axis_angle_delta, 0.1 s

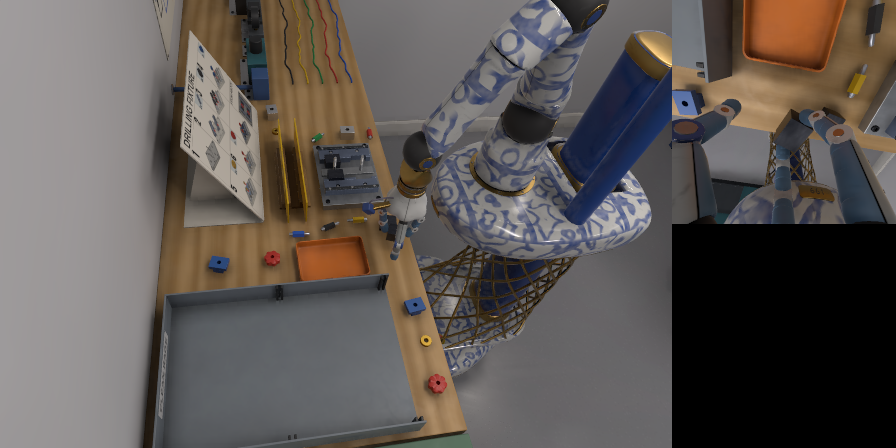R 346 115 74, 1 2 -100, -34 -94 -2, 64, tips 0 -61 147, 26 14 153, -26 13 153. Base. Camera 650 692 910, -16 -59 -79, -98 17 7

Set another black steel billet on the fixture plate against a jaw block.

position: 0.5 -4.8 1.6; rotation: 0.09 -0.35 0.93 4.5; gripper: 4.9; thumb: 0.0 0.0 0.0; index: -0.8 -0.2 -0.2; middle: 0.9 -0.2 -0.2
